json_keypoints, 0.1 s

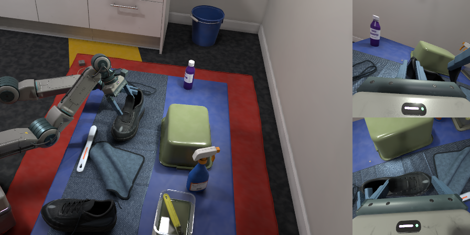R 799 -290 147, 26 -47 -84, -86 -51 2, 110. L 920 -195 106, 69 -71 -11, -67 -69 26, 21. Camera 144 -1233 1132, 53 51 -67, 75 -65 10
{"right": {"points": [768.6, -233.4, 248.5, 855.2, -257.1, 145.7, 743.3, -323.2, 148.9]}, "left": {"points": [836.8, -109.8, 119.8, 906.1, -209.5, 111.2, 933.5, -181.3, 100.8]}}

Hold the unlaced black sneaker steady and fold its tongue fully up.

{"right": {"points": [733.0, -238.8, 254.9, 829.0, -271.9, 163.7, 717.1, -337.9, 162.5]}, "left": {"points": [836.7, -109.6, 119.4, 906.7, -208.3, 110.3, 931.8, -182.7, 100.8]}}
